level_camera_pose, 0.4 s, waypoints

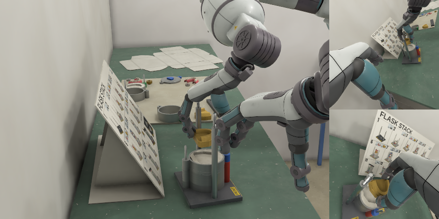R 84 460 1026, -1 100 1, -92 -1 38, 51, tips 22 22 153, 30 93 155, 6 93 154. L 154 357 669, -4 97 23, 69 19 -70, 119, tips 22 14 152, 30 -130 154, 6 -130 154. Base. Camera 620, -1 36 93, 100 4 0
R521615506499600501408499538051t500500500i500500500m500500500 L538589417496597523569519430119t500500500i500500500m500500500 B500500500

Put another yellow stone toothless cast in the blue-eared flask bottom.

R521623506499600501408499538037t501516498i499488498m500497499 L539590417496597522569519430119
